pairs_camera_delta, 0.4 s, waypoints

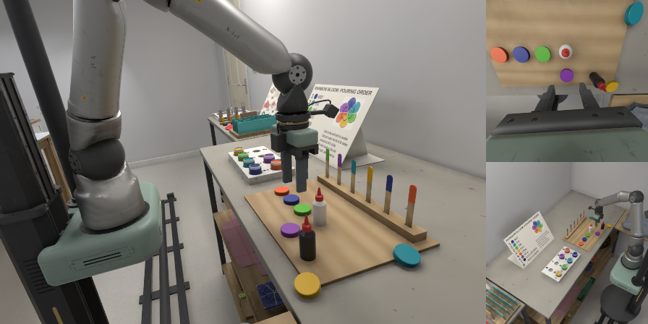R 111 43 593, 8 94 32, 36 28 -89, 48. Base. Camera 383, -11 -94 -33

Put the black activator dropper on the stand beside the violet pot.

position x=+6 y=+34 z=-86 rotation rx=+0.5 ry=+0.6 rz=-1.7 | base forward=+0 left=+0 turn_left=+0.0
